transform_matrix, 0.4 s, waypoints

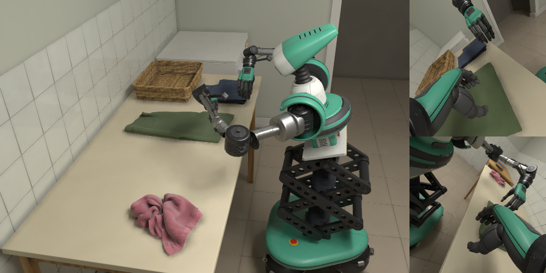R 384 -190 113, -3 9 -100, 1 100 9, 59, tips 15 10 125, 21 84 125, 4 84 125, -13 85 122, -28 87 109. L 511 48 102, -2 -13 -99, -4 99 -13, 60, tips 15 -9 124, 21 -84 125, 4 -85 125, -12 -85 122, -26 -83 111. Base. Camera 20 1738 1046, 26 -82 -52, -96 -28 -4
right matrix: -1.000 0.008 -0.029 0.384 0.005 0.996 0.089 -0.190 0.030 0.089 -0.996 0.113; gripper: 0.059; thumb: 0.015 0.010 0.125; index: 0.021 0.084 0.125; middle: 0.004 0.084 0.125; ring: -0.013 0.085 0.122; little: -0.028 0.087 0.109
left matrix: -0.999 -0.045 -0.023 0.511 -0.041 0.990 -0.135 0.048 0.028 -0.133 -0.991 0.102; gripper: 0.060; thumb: 0.015 -0.009 0.124; index: 0.021 -0.084 0.125; middle: 0.004 -0.085 0.125; ring: -0.012 -0.085 0.122; little: -0.026 -0.083 0.111
base: 0.000 0.000 0.000

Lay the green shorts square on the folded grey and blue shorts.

right matrix: -0.930 0.367 -0.001 0.465 0.367 0.930 0.005 -0.189 0.003 0.004 -1.000 0.116; gripper: 0.060; thumb: 0.015 0.009 0.125; middle: 0.004 0.085 0.124; little: -0.027 0.087 0.109
left matrix: -0.875 -0.484 0.020 0.558 -0.484 0.871 -0.082 0.084 0.022 -0.081 -0.996 0.103; little: -0.027 -0.087 0.110
